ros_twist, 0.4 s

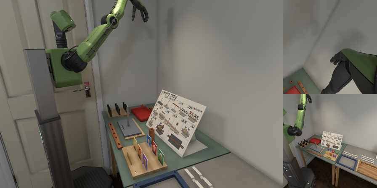R 582 -137 782, 0 0 -100, 100 0 0, 96, tips 15 -12 123, 21 105 124, 4 106 125, -13 106 122. Base. Camera -204 -1110 558, 60 75 -28, 77 -63 -3

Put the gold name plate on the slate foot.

twist: {linear: {x: 0.000, y: 0.000, z: 0.000}, angular: {x: 0.00, y: 0.00, z: 0.00}}
gripper: {position: 0.064}
thumb: {thumb_x: 0.000, thumb_y: 0.045, thumb_z: 0.001}
index: {index_x: 0.000, index_y: -0.046, index_z: 0.001}
middle: {middle_x: 0.000, middle_y: -0.048, middle_z: 0.000}
ring: {ring_x: 0.000, ring_y: -0.049, ring_z: 0.000}
cmd_vel: {linear: {x: 0.000, y: 0.000}, angular: {z: 0.000}}
